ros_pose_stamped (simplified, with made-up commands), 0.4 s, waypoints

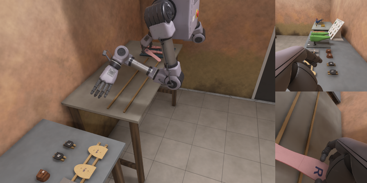R 330 -311 946, 25 -35 -90, 50 85 -19, 23, tips 15 21 109, 23 73 109, 5 44 69, -11 41 61, -27 39 55. L 328 400 1053, 58 21 -79, 27 -96 -5, 96, tips 15 12 123, 26 -105 124, 5 -106 125, -16 -106 122, -40 -102 103. Base. Camera -254 1084 1628, 37 -72 -58, -92 -39 -9
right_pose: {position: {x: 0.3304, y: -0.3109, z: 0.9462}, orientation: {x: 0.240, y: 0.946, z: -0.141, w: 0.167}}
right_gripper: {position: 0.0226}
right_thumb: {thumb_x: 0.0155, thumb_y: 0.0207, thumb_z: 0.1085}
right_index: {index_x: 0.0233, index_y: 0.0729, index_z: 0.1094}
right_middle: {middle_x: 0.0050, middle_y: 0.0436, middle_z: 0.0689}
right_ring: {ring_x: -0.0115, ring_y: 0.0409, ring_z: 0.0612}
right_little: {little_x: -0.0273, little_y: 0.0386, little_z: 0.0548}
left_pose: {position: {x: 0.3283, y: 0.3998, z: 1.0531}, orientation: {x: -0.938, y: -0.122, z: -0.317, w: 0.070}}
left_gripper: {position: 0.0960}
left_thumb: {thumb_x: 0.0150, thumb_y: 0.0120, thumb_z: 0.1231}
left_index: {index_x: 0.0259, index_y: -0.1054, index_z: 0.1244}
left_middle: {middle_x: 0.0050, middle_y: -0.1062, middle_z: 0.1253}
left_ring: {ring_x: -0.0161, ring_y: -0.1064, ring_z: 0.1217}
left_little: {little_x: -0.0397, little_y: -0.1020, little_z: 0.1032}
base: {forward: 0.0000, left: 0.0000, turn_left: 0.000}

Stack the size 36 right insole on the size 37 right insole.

right_pose: {position: {x: 0.3396, y: -0.3398, z: 0.9794}, orientation: {x: 0.196, y: 0.927, z: -0.182, w: 0.263}}
right_gripper: {position: 0.0078}
right_thumb: {thumb_x: 0.0161, thumb_y: 0.0236, thumb_z: 0.1075}
right_index: {index_x: 0.0233, index_y: 0.0696, index_z: 0.1083}
right_middle: {middle_x: 0.0050, middle_y: 0.0436, middle_z: 0.0691}
right_ring: {ring_x: -0.0113, ring_y: 0.0404, ring_z: 0.0619}
right_little: {little_x: -0.0271, little_y: 0.0387, little_z: 0.0547}
left_pose: {position: {x: 0.3283, y: 0.3993, z: 1.0530}, orientation: {x: -0.938, y: -0.123, z: -0.317, w: 0.070}}
